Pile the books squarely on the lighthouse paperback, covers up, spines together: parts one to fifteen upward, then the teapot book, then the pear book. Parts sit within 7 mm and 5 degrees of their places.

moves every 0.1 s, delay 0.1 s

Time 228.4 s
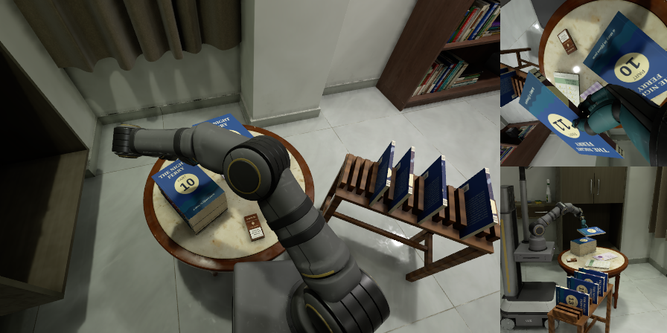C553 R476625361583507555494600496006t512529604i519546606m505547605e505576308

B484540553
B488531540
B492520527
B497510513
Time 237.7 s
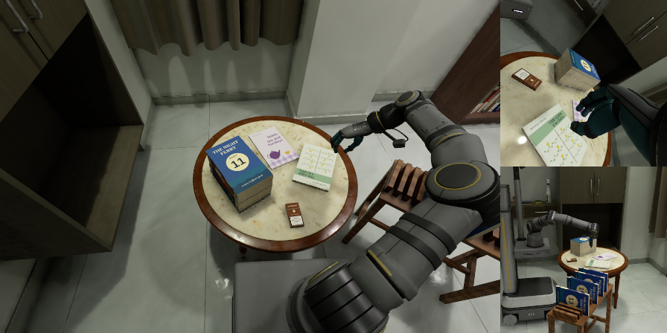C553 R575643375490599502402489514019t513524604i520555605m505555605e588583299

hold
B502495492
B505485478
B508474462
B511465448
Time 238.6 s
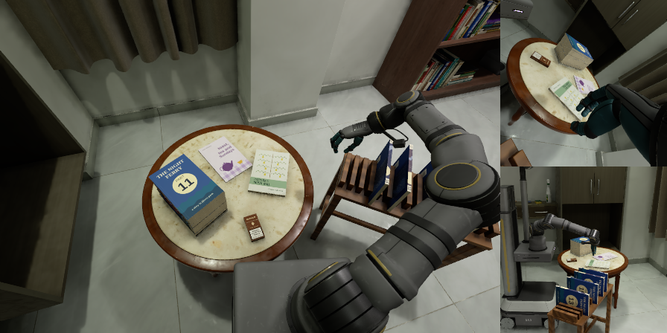C553 R575643375490599502401490514019t513524604i520555605m505555605e584583299

B514453431
B512460439
B510468451
B507477465
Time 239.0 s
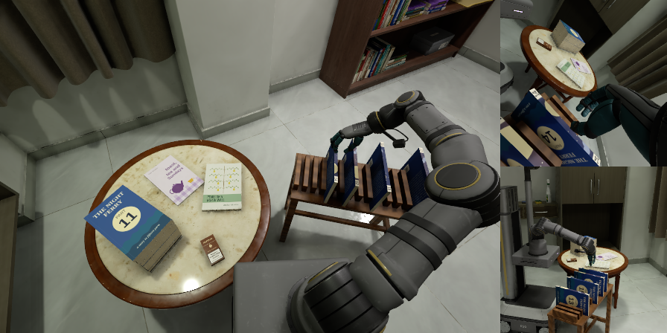C553 R574644375490599502402489514019t513524604i520555605m505555605e585583299

B504488481
hold
hold
hold
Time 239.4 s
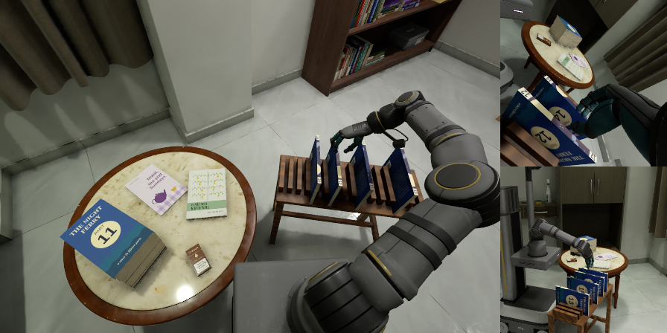C553 R575643375490599502401489514019t513524604i520555605m505555605e588583299

hold
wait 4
R501506500
R502513500
R503522501
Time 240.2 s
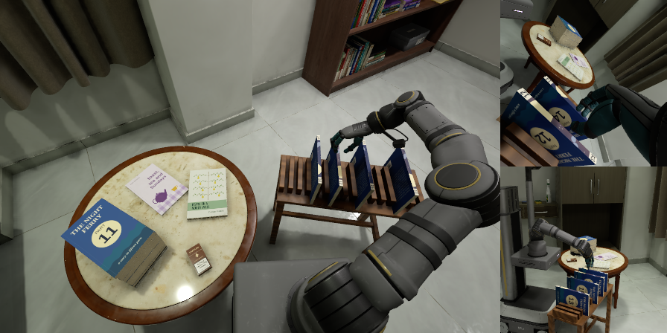C553 R575644375490599502401490514019t513524604i520555605m505555605e588584300

R503527501500501500500
R502528501
R501525500
R500520500
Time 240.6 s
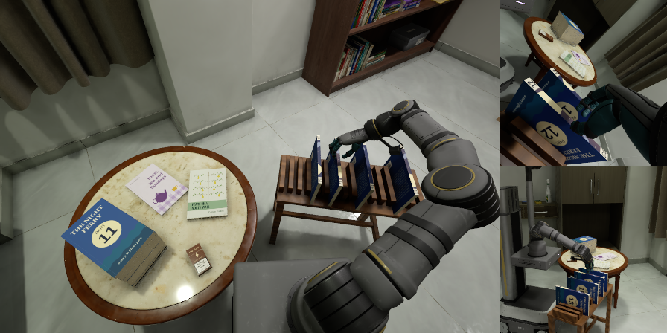C553 R576653375490599502402489514019t513524604i520555605m505555605e589588301

R500516500
R500510500
R500505500
hold
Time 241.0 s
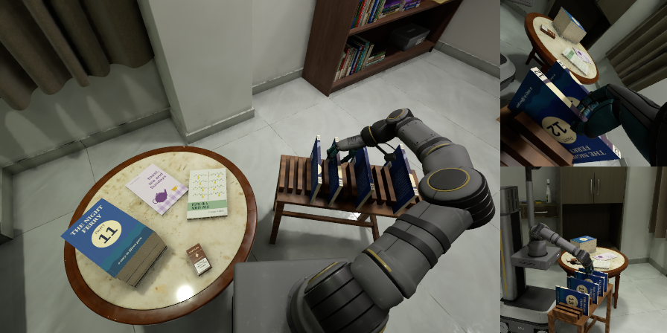C553 R576658375490599502402489515019t513524604i520555605m505555605e590590301

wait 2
Rt500502500i500498500m500498500
R499499500500500499500t500504500i500495500m500496500
hold
R498500500500500498500t500504500i500495500m500496500
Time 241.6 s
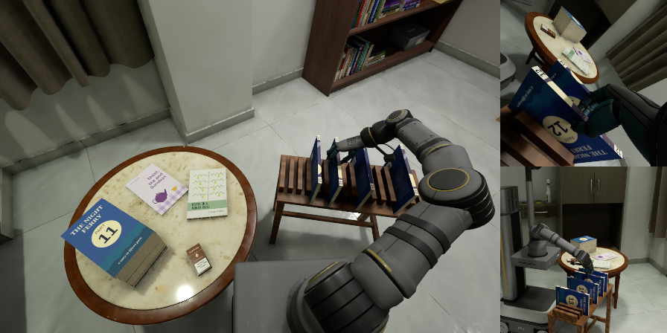C553 R575658375490599502402490514014t513526604i520552605m505552605e590590301

Rt500503500i500495500m500496500
R498500501t500503500i500495500m500496500
R499500501499500499500t500499500i499500500m500498500
R499500501t501508498i499497499m500498499
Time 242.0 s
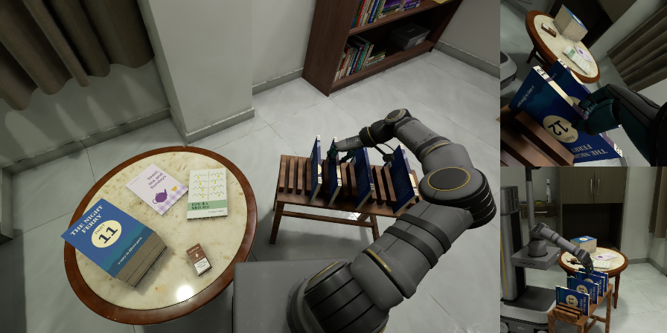C553 R575658375492600502401491515009t513527605i520548606m505549605e590589301

R499499500t502516494i498493497m500495497
R499496500500500499500t502522491i498490495m500492495
R500488500500500497500i498489496
R501477500500500495500i498489496m499491496
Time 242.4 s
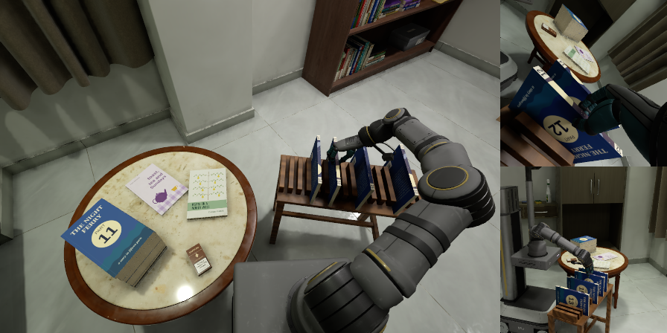C553 R575658375492600501401492515006t513530604i520548605m505548605e589589302

R502458500499500494500
R502440500499500495500
R501426500
R499421500500499498500
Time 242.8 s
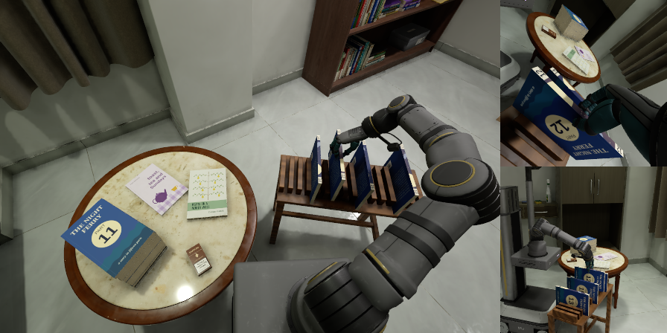C553 R576643375499600500401499515006t513530604i519548605m505548605e585579299

R491426504500497496500
R482436508499495493500
R469457513499492489500
R460477517499490486500
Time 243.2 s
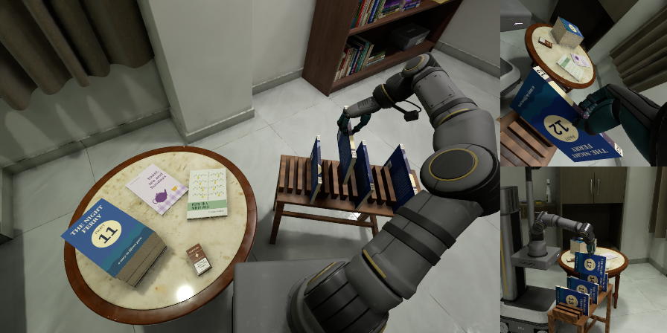C553 R574622376503600500401503512006t513530604i519548606m505548605e580573300

R455492519499489484500
R453498519500489483500
R453501517501490482500
R452502515501490481500
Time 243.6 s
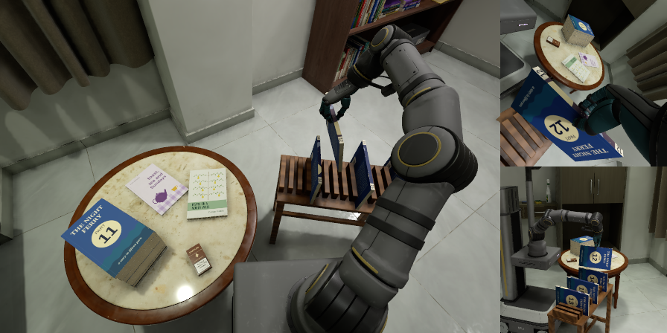C553 R558616383523597501403523498006t513530604i519548606m505548605e567571309

R452504513502491480500
R451505511502491479500
R450505507503492479500
R449504504504492478500
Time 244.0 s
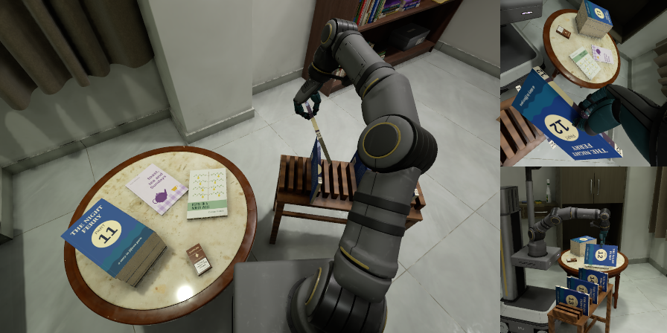C553 R545617387542591505410543490006t513530604i519548606m505548605e557570313

R449503500504493477500
R449503497505493477500
R449503492505493477500e462500502
R448502488506492477500e462500500
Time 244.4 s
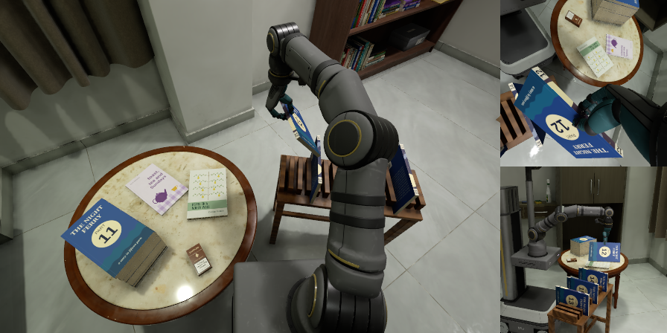C553 R528618388564576513426565485006t513530604i519548605m505548605e544570315

R448501484507492477500e462500497
R447501480507491477500
R448501475508491477500
R447502471508490478500
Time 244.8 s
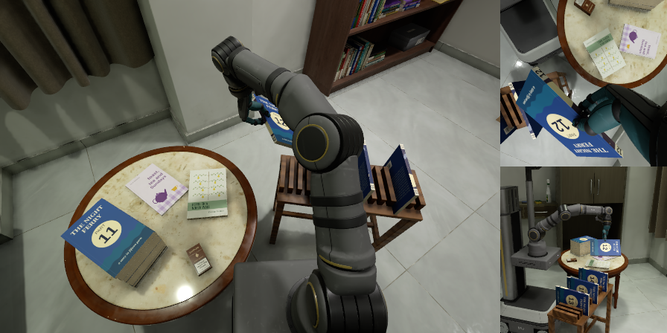C553 R511618384580555525448584484006t513530604i519548605m505548605e531570315

R447504467509489479500
R446507465509488480500
R447510462509487481500
R450512462509488482500
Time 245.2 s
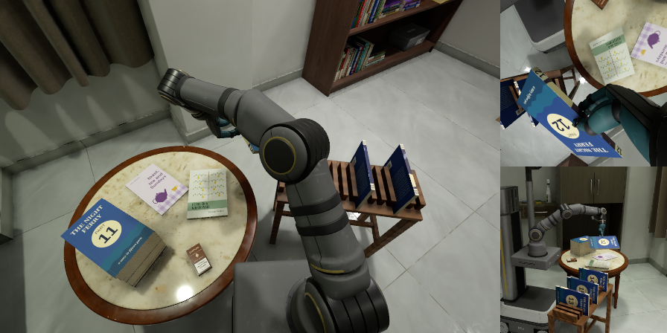C553 R491619372587527542475596489006t513530604i519548605m505548605e514571310

R459510467508489485500
R470507476506492489500
R483503486
hold
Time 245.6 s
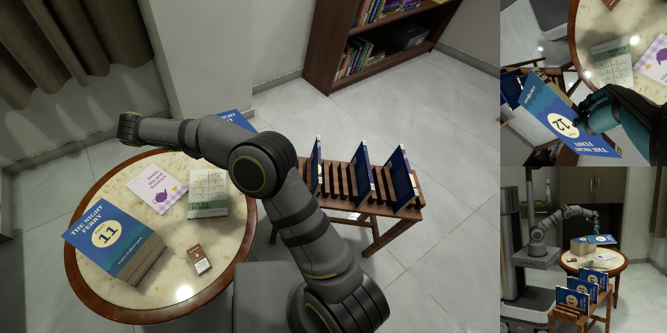C553 R478622363584509553492600495006t513529604i519548605m505548605e506573306

hold
hold
hold
hold
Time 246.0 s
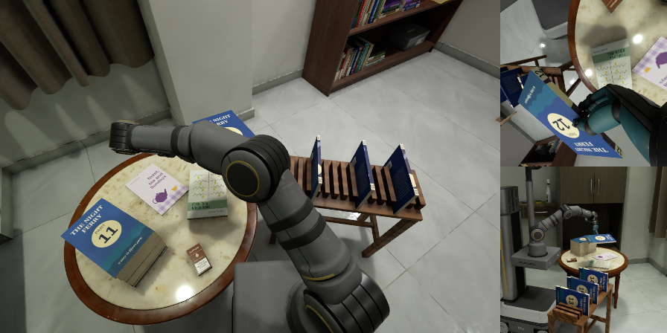C553 R476622361584507555494600496006t513529604i519548605m505548605e505574306

hold
R502499501
hold
hold
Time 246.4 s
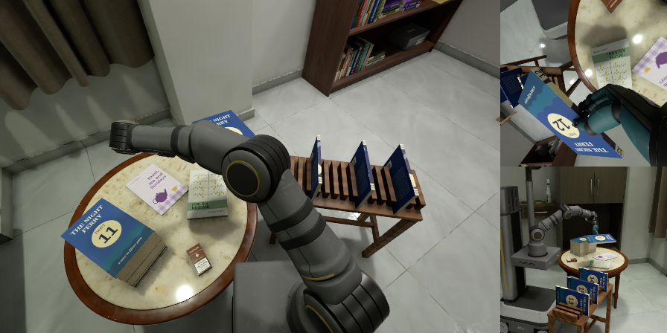C553 R476622361584507554494600496006t513529604i519548605m505548605e505574306

hold
hold
B499502503
B496510514
B492520530
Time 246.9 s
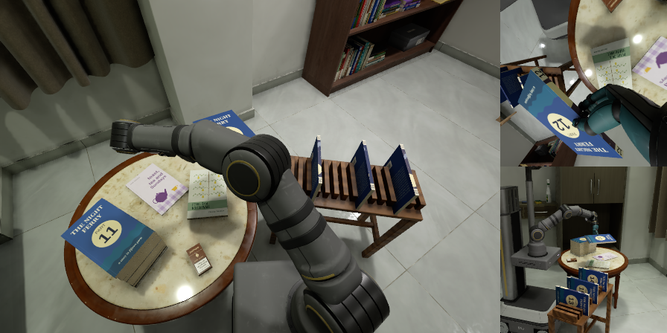C553 R476622361584508554494600496006t513529604i519548605m505548605e503574305

B488531546
B485538558
R500499499501500499500 B482544568
Rt501519492 B480547573
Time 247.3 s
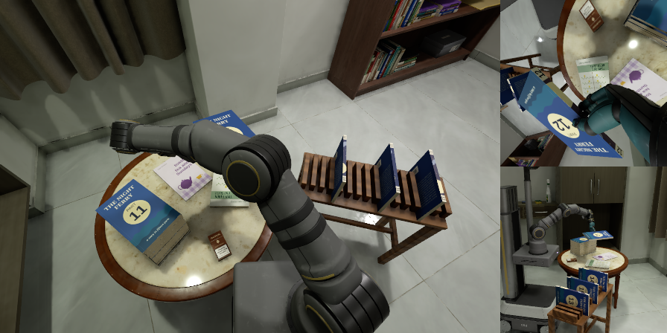C553 R476622361584508554494600496006t513529604i519548605m505548605e505574306

B479548574
R501499500 B480546571
B483542564
B486535553
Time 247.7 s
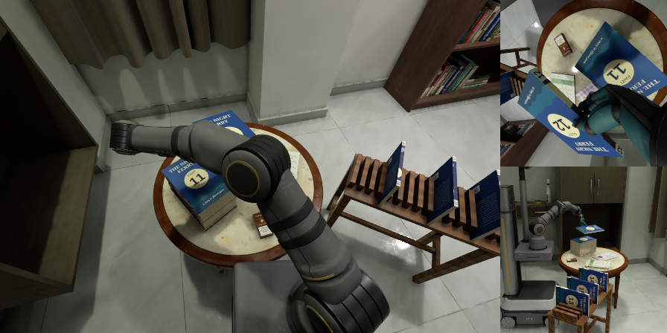C553 R476622361584507554494600496006t512529604i519547605m505548605e505574306

B490526540
B494515524
hold
hold
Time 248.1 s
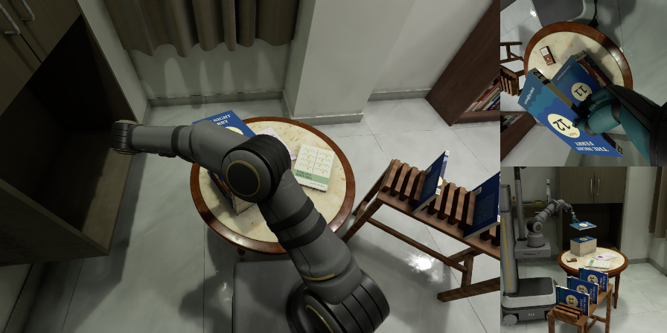C553 R476622362584507554494600497006t512529604i519547605m505548605e505574306

hold
hold
hold
hold
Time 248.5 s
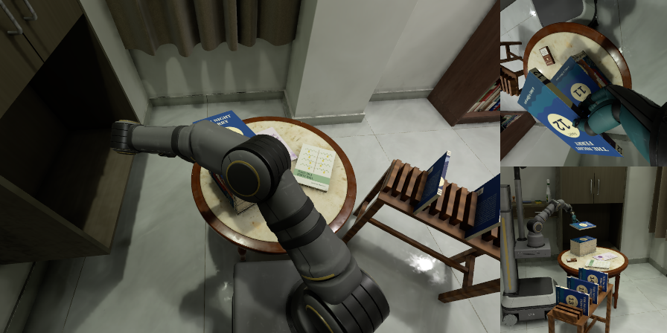C553 R476622362584507554494600496006t512529604i519547605m505548605e505574306

hold
hold
hold
R500507499
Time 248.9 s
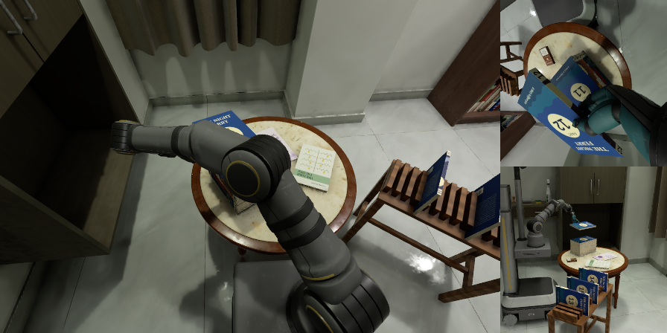C553 R476622362584507554494600496006t512529604i519547605m505548605e505574306

R500518499
R498535498501500500500
R497548497501501501500
R497556495
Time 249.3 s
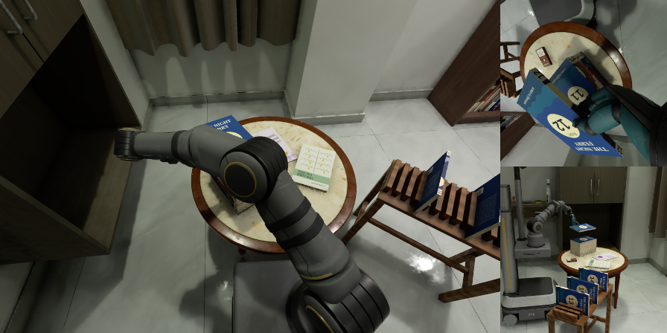C553 R475632361584507554494600497006t512529604i519547605m505548605e503578307

R498556496501501501500
R499549497
R499540498
R499529499499499500500
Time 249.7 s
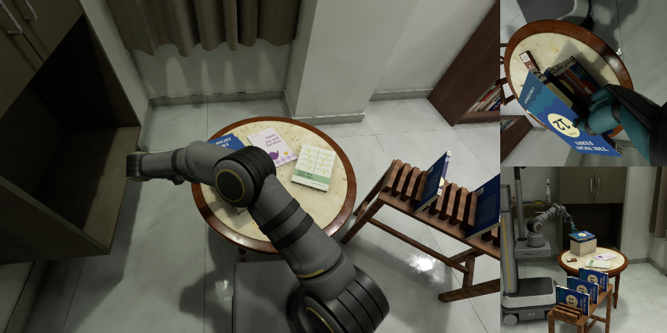C553 R475648360584507553493600498006t512529604i519547605m505548605e500584309

R500521499498499499500
R500512500
hold
hold
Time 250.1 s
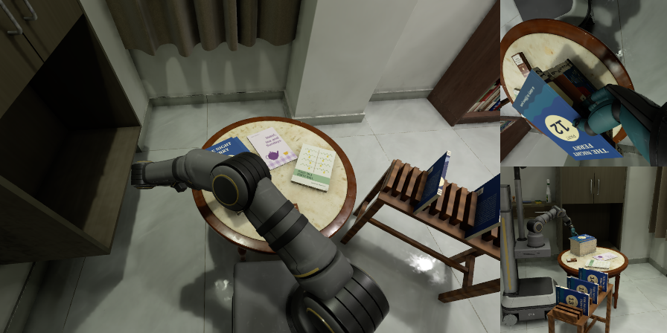C553 R474655360584507554494600496006t512529604i519547605m505548605e498589310

hold
R500500499t501515495i499492497m500494497
Rt500505499i500497499m500498499
R500501500t500499500i500501500m500501500
R501501500t500499500i500502500
R500501500t500499499i499502500m500502500
R498500498t500499499i500503500m500503500
